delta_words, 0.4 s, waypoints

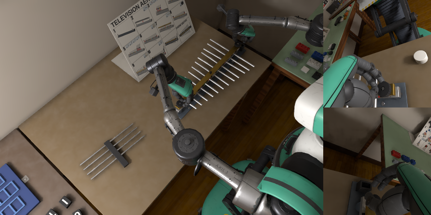R 364 947 881, 0 100 1, 88 0 48, 18, tips 28 39 120, 24 72 125, 6 73 125, -10 40 65, -22 39 57. L 81 948 553, 1 100 1, -96 1 29, 0, tips 6 -48 118, 25 -61 125, 6 -54 123, -10 -43 56, -22 -42 51. Base. Camera 1835, 0 87 48, 100 0 0

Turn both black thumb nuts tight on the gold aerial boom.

R left 6 down 1 near 9 tipnear 1 ccw 1 open 43t474456502i500499500m500500500r500500501l500500502 L left 6 down 1 near 6 tipaway 0t511488496i497514495m499509496r500501500l501500500 B500500501
